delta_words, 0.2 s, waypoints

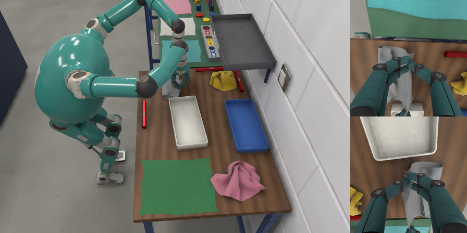R 19 973 1115, 0 100 0, -100 0 -7, 0, tips 0 -7 144, 12 6 146, -12 7 145. L 9 972 1314, 0 100 0, 100 0 5, 0, tips 0 7 144, 12 -6 146, -12 -6 146. Base. Camera 1045, -1 74 68, 100 1 0

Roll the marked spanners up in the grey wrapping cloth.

R left 12 up 8 near 1 tipaway 0t500501500i500498500m500498499 L left 12 up 8 tipaway 0 open 1t500499500i500501500m500501500
